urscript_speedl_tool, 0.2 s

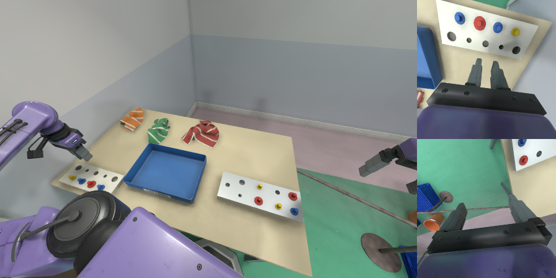R 486 351 170, 0 100 0, -88 0 47, 94. L -506 469 327, 1 100 0, -96 1 26, 23. Base. Head 28 48. Camera 1390, 0 74 67, 100 0 0

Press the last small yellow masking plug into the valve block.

speedl(in_tool([0.000, 0.000, 0.000, 0.00, 0.00, 0.00]), a=5) # right
rq_move(0) # right
speedl(in_tool([0.134, 0.132, 0.090, 0.00, 0.00, 0.00]), a=5) # left
rq_move(192) # left
set_base([0.000, 0.000, 0.00])
set_head([0.00, 0.00])
